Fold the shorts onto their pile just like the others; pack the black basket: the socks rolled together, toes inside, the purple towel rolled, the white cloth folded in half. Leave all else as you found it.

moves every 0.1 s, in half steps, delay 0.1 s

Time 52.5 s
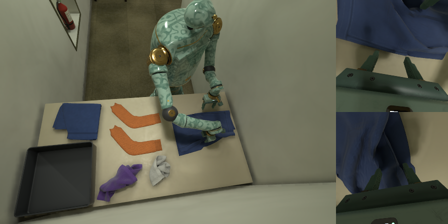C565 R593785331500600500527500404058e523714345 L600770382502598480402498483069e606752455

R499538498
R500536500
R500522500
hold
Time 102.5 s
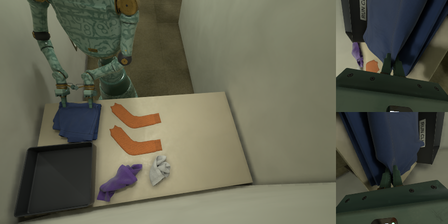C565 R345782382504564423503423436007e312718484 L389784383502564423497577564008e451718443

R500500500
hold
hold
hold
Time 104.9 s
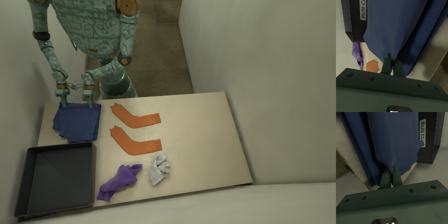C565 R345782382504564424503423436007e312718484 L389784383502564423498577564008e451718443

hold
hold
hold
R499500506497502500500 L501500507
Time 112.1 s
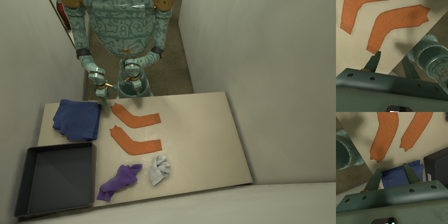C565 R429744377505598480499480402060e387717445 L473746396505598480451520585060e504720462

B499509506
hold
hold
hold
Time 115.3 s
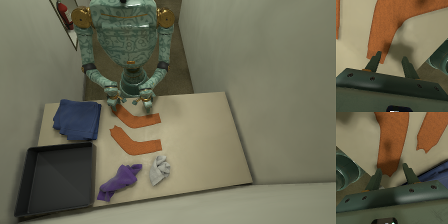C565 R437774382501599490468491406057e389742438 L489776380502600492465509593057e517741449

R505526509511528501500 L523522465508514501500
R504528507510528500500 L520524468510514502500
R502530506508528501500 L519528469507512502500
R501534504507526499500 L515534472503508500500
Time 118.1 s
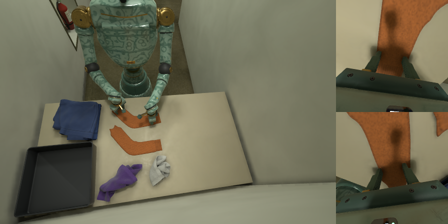C565 R439795384500600500437500423054e393744440 L496796367500600500477500597057e519730435

hold
hold
R500504503500502500503 L501504502
hold
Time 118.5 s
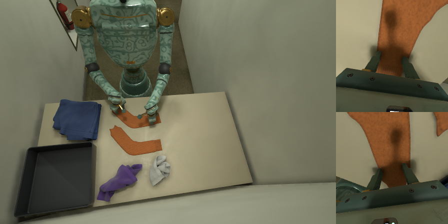C565 R439795384500600500437500423054e393744440 L496796367500600500477500597057e519730435

R498504501
R498504501502500499497
hold
hold
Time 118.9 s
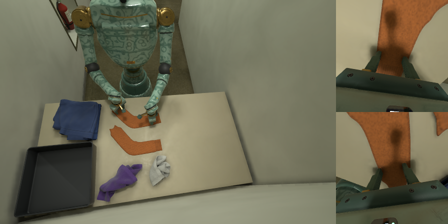C565 R439795384500600499436500423054e393744441 L496796367500600500477500597057e519730435

R498504501503500500493 L501504502500500500493
hold
hold
R498504501500500500500
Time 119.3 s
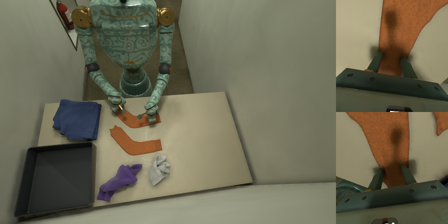C565 R439795384500600500436500423047e393744440 L496796367500600500477500597050e519730435

R498504501500500500494 L501506502500500500493
hold
R501504502502500499494 L501504502500500500494
hold
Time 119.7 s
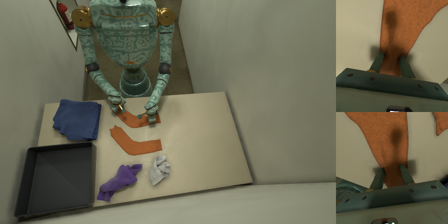C565 R438795384500600499436500423036e393744441 L496796367500600500477500597037e519730435

R500504503501500502493 L501504502500500500493
hold
R498504501502500499494 L501506502500498500494
hold
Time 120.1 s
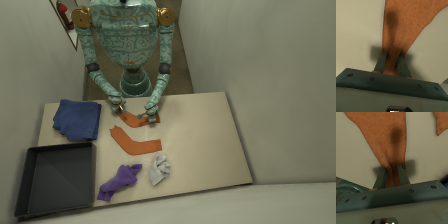C565 R439795384500600500436500423023e393744440 L496796367500600500477500597025e519730435

R498504501500500500494 L501504502502500499493
hold
R501504502501500502494 L501504502500500500493
hold
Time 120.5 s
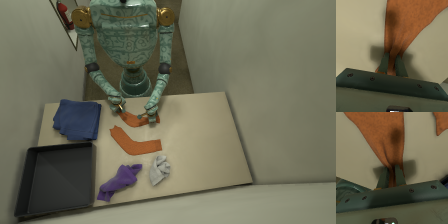C565 R438795384500600499436500423012e393744441 L496796367500600500477500597012e519730435

R498504501502500499496 L501506502500500500496
R498504501
R498504501500500500495 L501504502
hold
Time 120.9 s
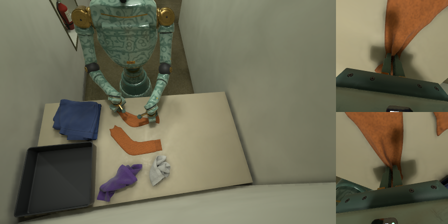C565 R439795384500600500436500423004e393744440 L496796367500600500477500597007e519730435

hold
hold
R498506501
hold
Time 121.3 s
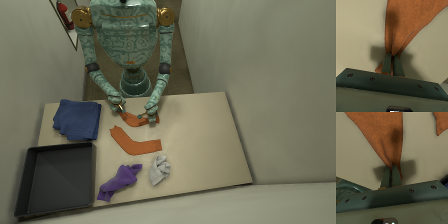C565 R439795384500600499436500423004e393744441 L496796367500600500477500597007e519730435

R498504501
L501506502
hold
L501504502
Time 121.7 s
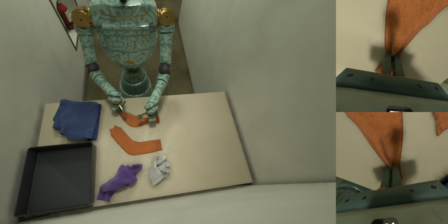C565 R439795384500600500436500423004e393744441 L496796367500600500477500597007e519730435

hold
hold
hold
hold
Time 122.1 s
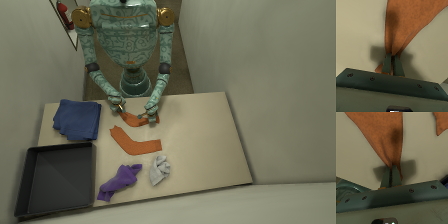C565 R439795384500600500436500423004e393744441 L496796367500600500477500597007e519730435

hold
hold
hold
L501506502
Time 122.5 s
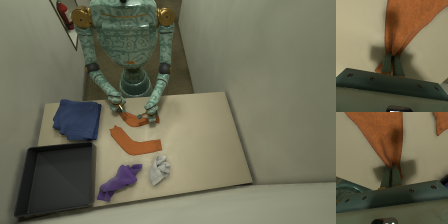C565 R439795384500600500436500423004e393744441 L496796367500600500477500597007e519730435

hold
L501504502
hold
hold
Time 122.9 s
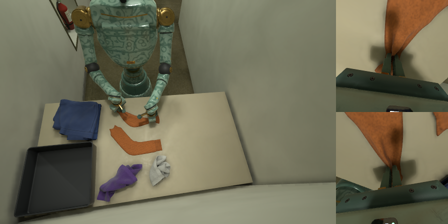C565 R439795384500600500436500423004e393744441 L496796367500600500477500597007e519730435

hold
hold
hold
L501506502
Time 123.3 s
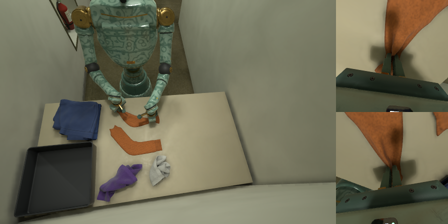C565 R439795384500600500436500423004e393744441 L496796367500600500477500597007e519730435

hold
L501504502
hold
hold
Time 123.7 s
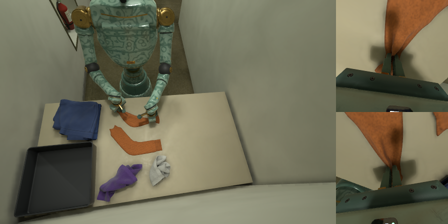C565 R439795384500600500436500423004e393744441 L496796367500600500477500597007e519730435

hold
hold
L501506502
hold
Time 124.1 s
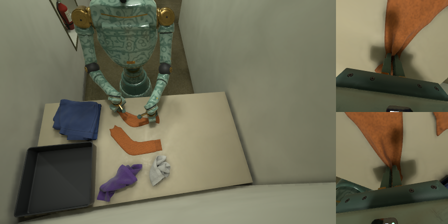C565 R439795384500600500436500423004e393744441 L496796367500600500477500597007e519730435

L501504502
R498506501
hold
R498504501
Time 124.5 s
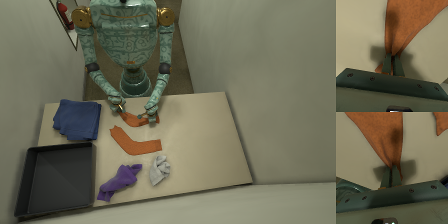C565 R439795384500600500436500423004e393744441 L496796367500600500477500597007e519730435

hold
L501506502
hold
L501504502
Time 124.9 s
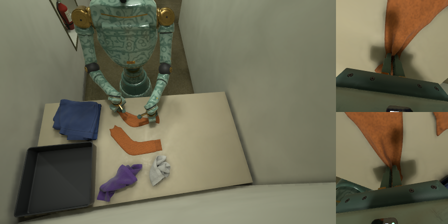C565 R439795384500600500436500423004e393744441 L496796367500600500477500597007e519730435

hold
hold
hold
hold
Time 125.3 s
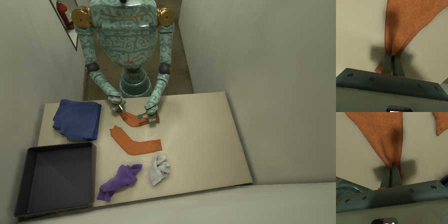C565 R439795384500600500436500423004e393744441 L496796367500600500477500597007e519730435

L501506502
hold
L501504502
hold
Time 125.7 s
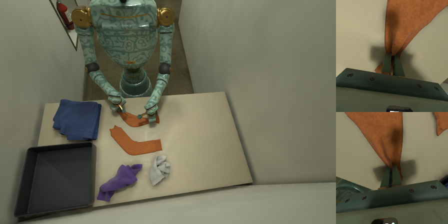C565 R439795384500600500436500423004e393744441 L496796367500600500477500597007e519730435

hold
hold
hold
hold
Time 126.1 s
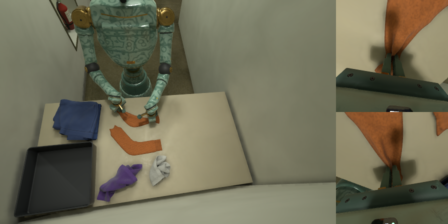C565 R439795384500600500436500423004e393744441 L496796367500600500477500597007e519730435

R499486498 L500486497
R497466497501502502500 L499466493500502500500
R497454497500504500500 L498454488500504500495
R497454497 L497452490500504500500
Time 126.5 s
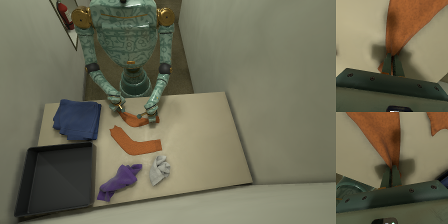C565 R438790383500600500435500424004e393744440 L496792366500600500478500598006e519730434

R497456497501502502500 L497452490500504500500
R499454496501504502500 L498452488
R498454494500504500500 L497454490500504500500
R498454494500504500500 L497454490
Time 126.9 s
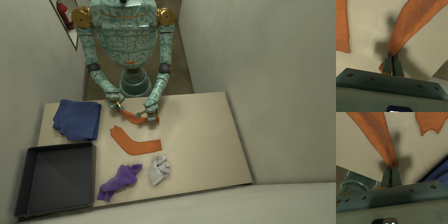C565 R438780382500600500433500426004e395743439 L496781363500600500481500598005e519728432

R497454497e503490482 L495452488500504500500
R497458497501502502500e488486476 L497456490502504499500
R497476497e489488480 L498474494
R500492500
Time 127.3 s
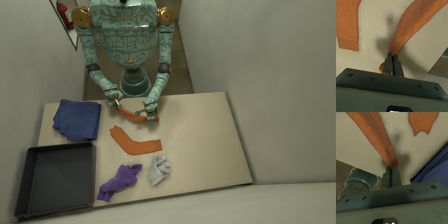C565 R437771381500600500432500427004e395741435 L495772361500600500483500599005e517724429

hold
hold
hold
hold
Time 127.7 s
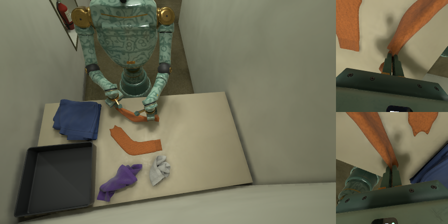C565 R437771381499600500432500427004e395741435 L495772361500600500483500599005e517724429

hold
L501498502
hold
hold
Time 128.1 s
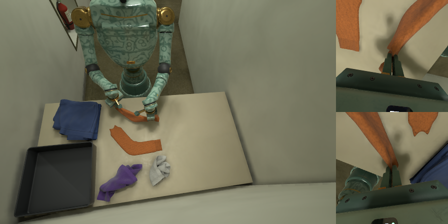C565 R437771381500600501432500427004e395741435 L495772361500600500483500599005e517724429

hold
hold
hold
hold
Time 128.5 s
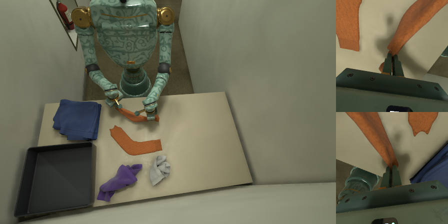C565 R437771381500600501432500427004e395741435 L495772361500600500483500599005e517724429

hold
hold
hold
hold
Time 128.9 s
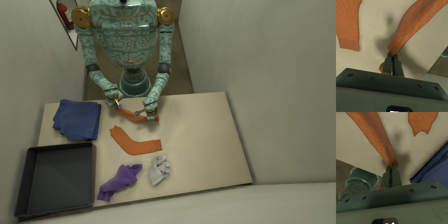C565 R437771381500600501432500427004e395741435 L495772361500600500483500599005e517724429

hold
hold
hold
hold
